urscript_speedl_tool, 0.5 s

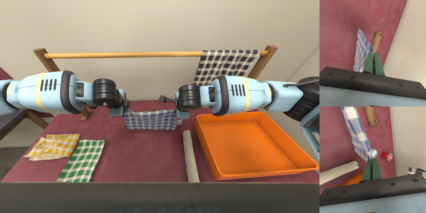R 93 397 376, -1 84 55, -1 -55 84, 3. L -177 395 378, 0 88 48, 0 -48 88, 3. Base. Head 0 45. Camera 1430, 0 70 71, 100 0 0

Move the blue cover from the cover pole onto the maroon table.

speedl(in_tool([0.001, -0.124, 0.007, 0.01, 0.00, 0.00]), a=5) # right
rq_move(246) # right
speedl(in_tool([0.000, -0.123, 0.016, 0.01, -0.02, -0.01]), a=5) # left
rq_move(245) # left
set_base([0.000, 0.000, 0.000])
set_head([0.00, 0.00])
